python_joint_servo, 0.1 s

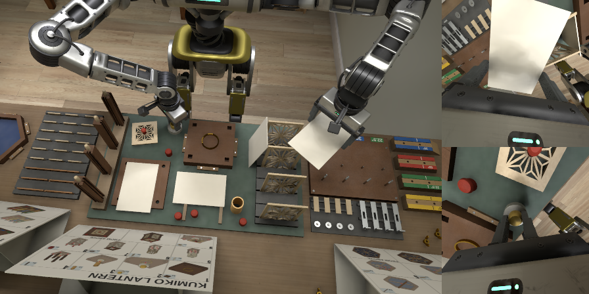R joints 94 29 -124 124 -106 61 144, 303 -99 864, 0 0 -100, -71 -70 0, 27. L joints 127 70 -123 107 -78 88 -9, 400 354 1058, 0 0 -100, -67 -74 0, 103. Torso joints 455. Base. Camera 822 78 1746, -45 -1 -89, -8 100 3
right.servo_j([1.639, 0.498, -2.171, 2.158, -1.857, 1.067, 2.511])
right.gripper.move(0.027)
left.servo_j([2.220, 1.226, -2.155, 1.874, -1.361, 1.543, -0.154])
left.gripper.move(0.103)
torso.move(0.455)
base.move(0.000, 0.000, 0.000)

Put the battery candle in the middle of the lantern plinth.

right.servo_j([1.691, 0.498, -2.119, 2.178, -1.775, 1.106, 2.494])
right.gripper.move(0.000)
left.servo_j([2.220, 1.227, -2.155, 1.874, -1.361, 1.543, -0.155])
left.gripper.move(0.092)
